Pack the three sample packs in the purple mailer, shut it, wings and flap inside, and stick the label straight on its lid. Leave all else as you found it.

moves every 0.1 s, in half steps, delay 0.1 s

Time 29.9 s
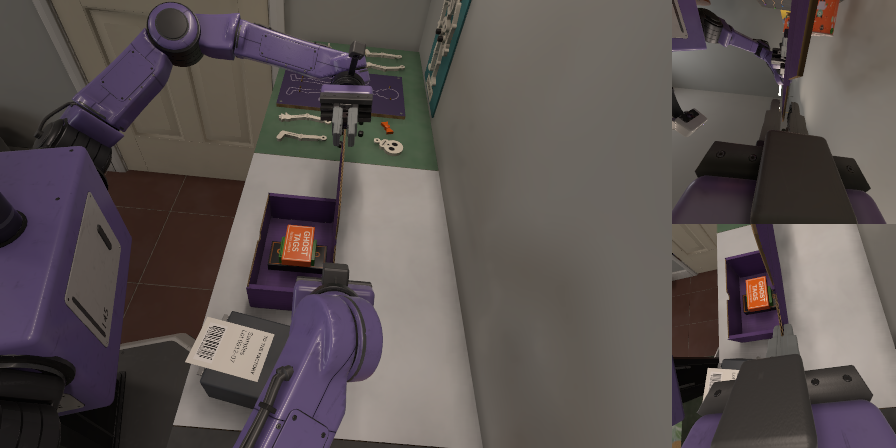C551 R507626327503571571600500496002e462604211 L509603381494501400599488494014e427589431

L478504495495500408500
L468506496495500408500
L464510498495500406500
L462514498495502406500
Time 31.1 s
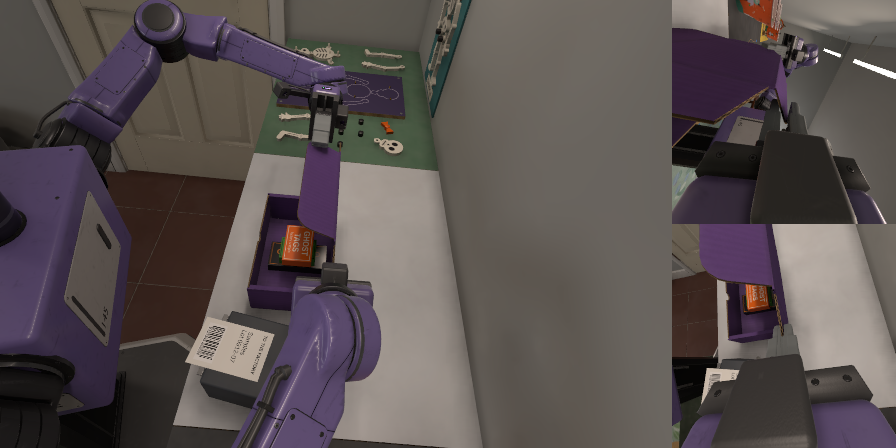C551 R507626327504571571600499496002e462604211 L499610381495500400500400500015e418592440

L494536498497500406500
L498536498495502406500
L502532498497502414500
L502528496496500426500
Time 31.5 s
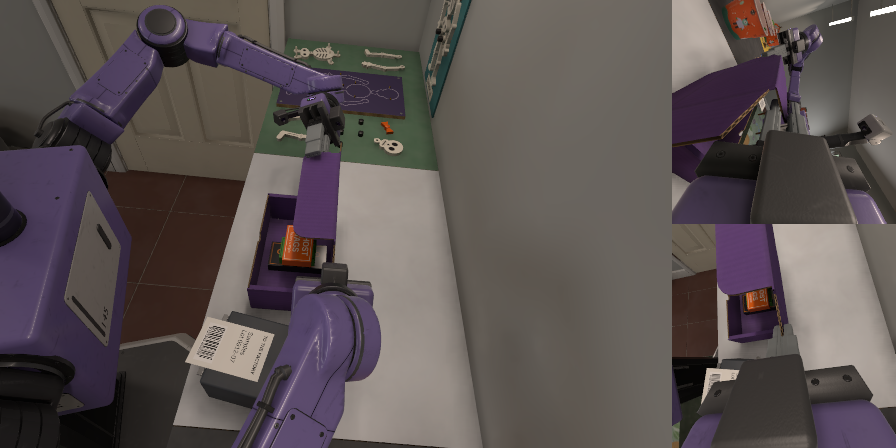C551 R507626327504571571600499496002e462604211 L498615381495500400458409502014e418596442

L502520496499500448500
L498510496499500474500
L496498498501502510500
L494486498504502542500
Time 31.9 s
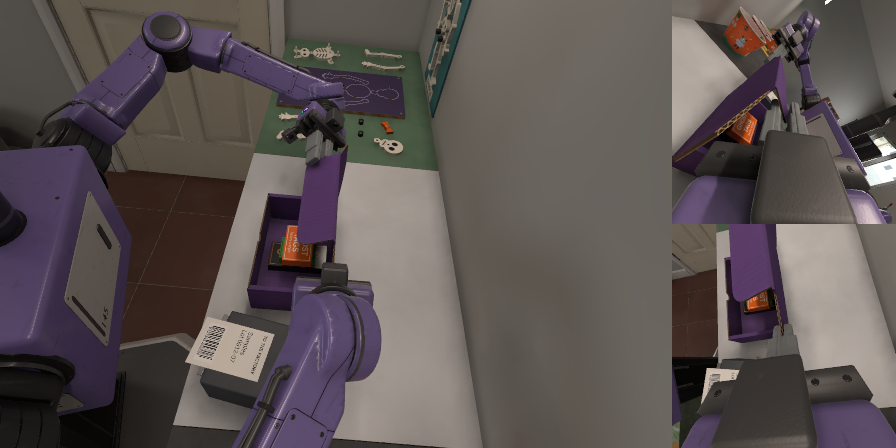C551 R507626327504571571600499496002e462604211 L499619381495500400427432504014e419599442

L492478498504502568500
L492472498505500582500
L494468496505500590500
L498468496505500592500e507488490
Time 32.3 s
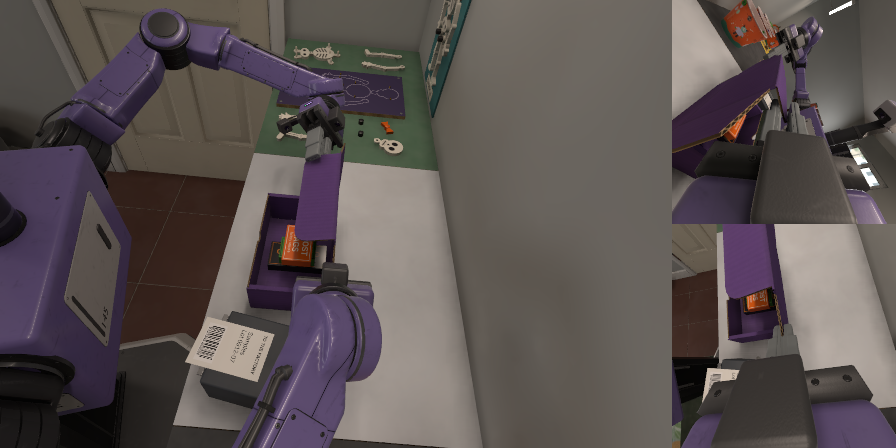C551 R506626327503571571600500496002e462604211 L498616381494501400448415502014e418597442

L502468496505500592500e511488487
L504470498503500588500
L505476516502500572500
L504482536503502546500
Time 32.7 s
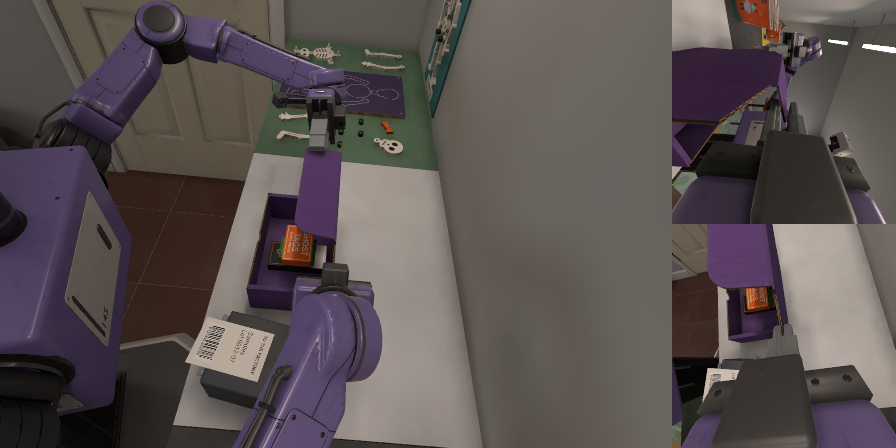C551 R507626327503571571600500496002e462604211 L498612381494501400488401500013e418593440

L505492552508508506500
L505500554512516469500
L506506542515524441500
L504510530520528427500
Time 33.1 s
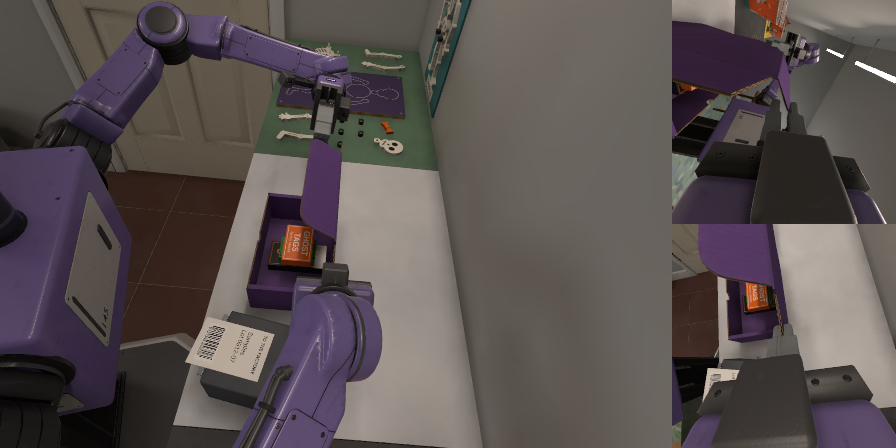C551 R506626327503571571600500496002e462604211 L500609388491503400508400496013e420593439

L505512522522532419500
L507512520525532417500
L507514520525534417500
L509516521525534417500
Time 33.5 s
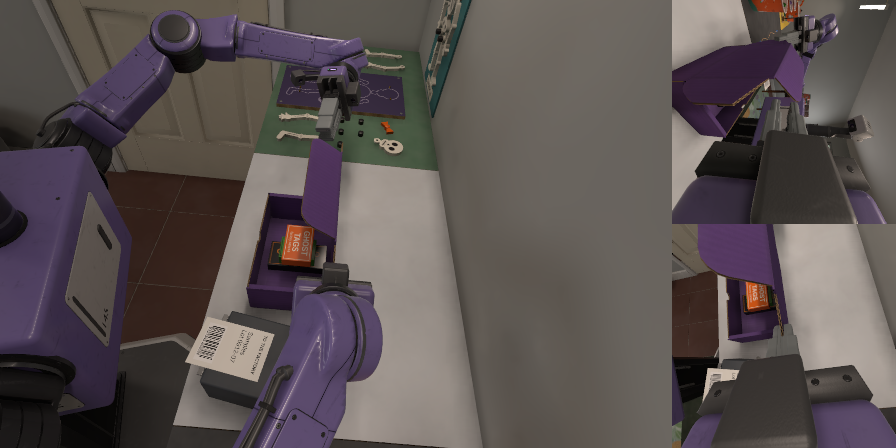C551 R507626327503571571600500496002e462604211 L502610394480519404467406488013e427595435

L509514521525534417500
L511514521525534417500
L511514521525534417500
L513514523527534417500
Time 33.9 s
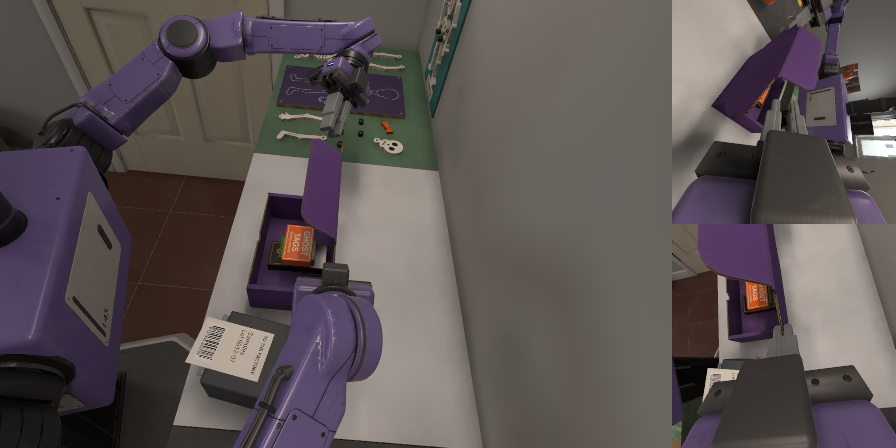C551 R507626327503571571600500496002e462604211 L504612398477538410433427486013e432595430

L515514523527534417500
L517512523527534417500
L515510521524530425500
L513508519522526435500
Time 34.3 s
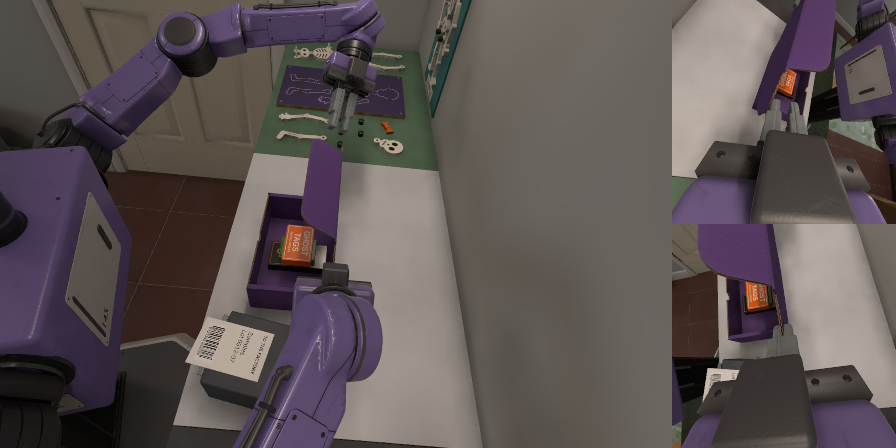C551 R507626327503571571600500496002e462604211 L508614403485561422405470495013e432592428

L507508512515518455500
hold
L498504498
hold
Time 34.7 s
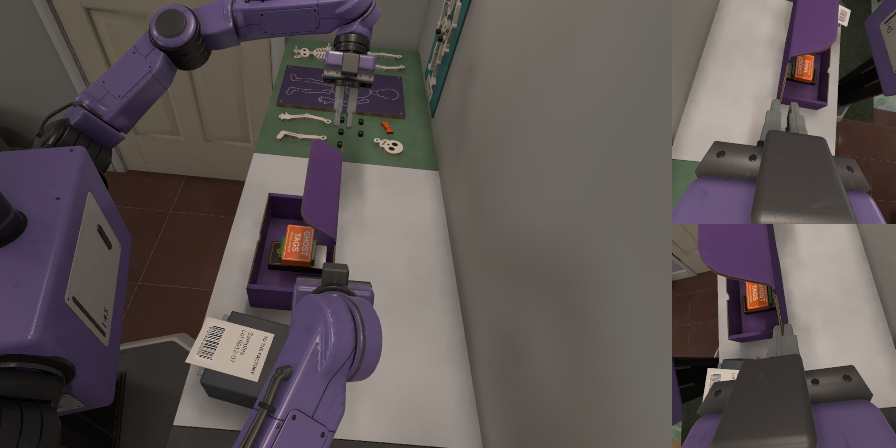C551 R507626327503571571600500496002e462604211 L510615406495570429400498506013e429590430

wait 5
L492504494
hold
hold
hold
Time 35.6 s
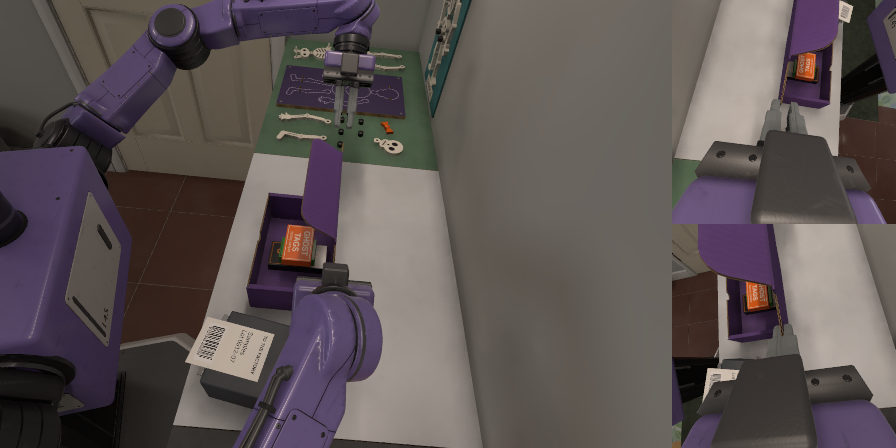C551 R507626327503571571600500496002e462604211 L510615406495571429400500506013e429590430

R498502498500508500512 L495520478
R500502500500514500500 L496538462500502500500
R500502500500520500500 L497554446
R500502498500524500500 L497560442
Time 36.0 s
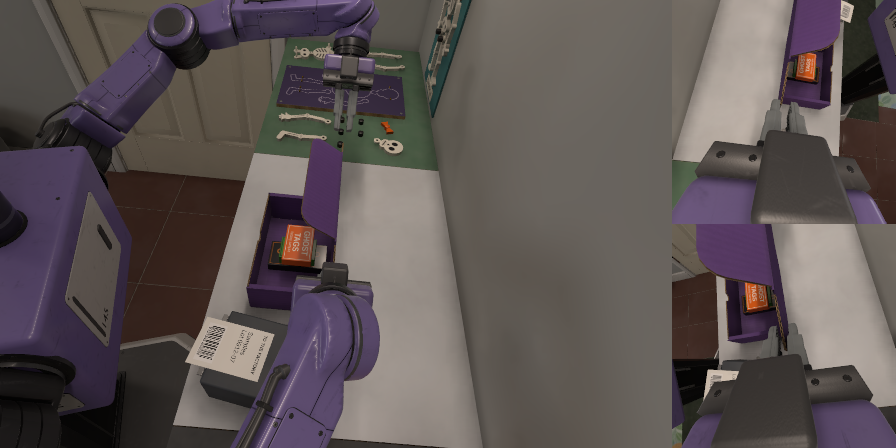C551 R507626327505571570600500493014e461604211 L510617404495571429400500506013e428590431

R500500496502526500500 L499550450500488498500
R500502496500528500500 L500536462500470498500
R500500496500530500500 L499518476500454498500
R496500496500534500500 L497508486500444498500
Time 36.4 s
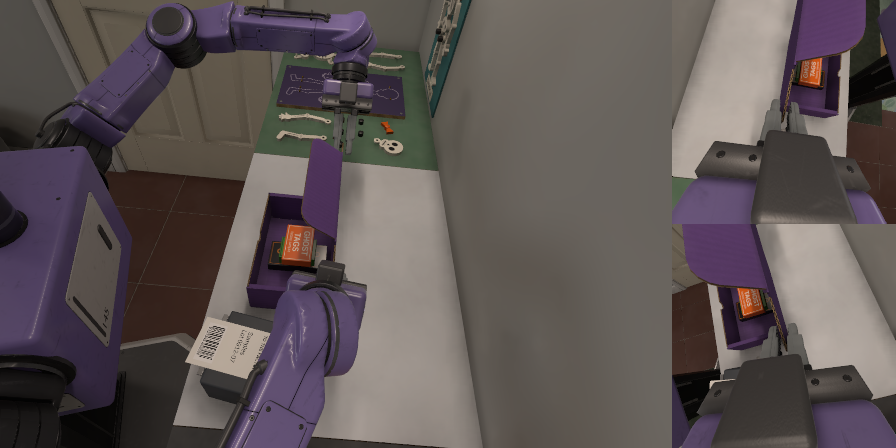C551 R507626327513571570598500482014e460602210 L511624397496571429400500505013e426590433

R492500498500542500500 L492504492500440500500
R488500497502552500500 L488502495500438500500
R484502499500558500497e506434540 L482502495500436500500
R482502499500562500509 L480502495500436500500
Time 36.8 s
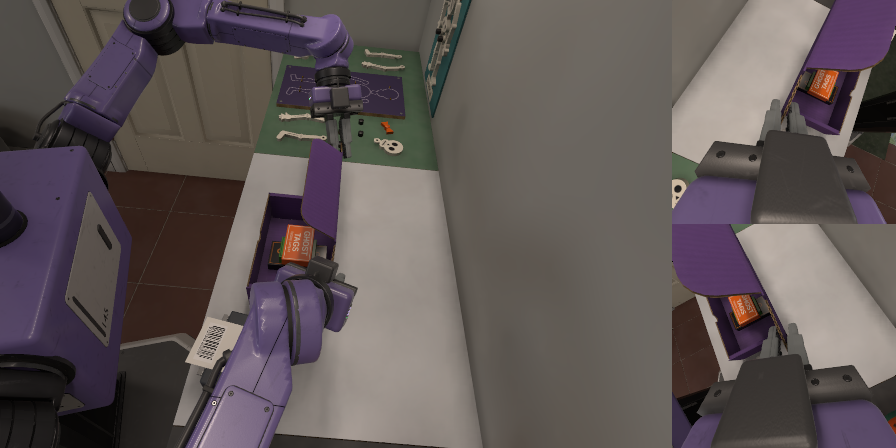C551 R506626327528571565592500460015e457599209 L510626396520571432404500472014e414587438

R482502499500564500500 L478502493500436500500
R482502501500564498500 L481502489500436500500
R482502503500564498500 L481502489500438500500
R482502503500564498500 L481502487500438500500e439458481
